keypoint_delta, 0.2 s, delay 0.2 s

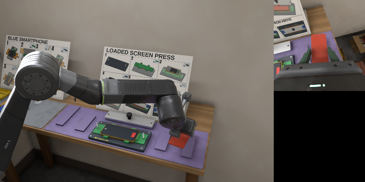R 156 599 685, 31 79 53, 86 0 -50, 57. Base. Camera 677, -1 52 85, 100 3 0

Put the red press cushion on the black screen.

R431498528555501484513501462 B500500500
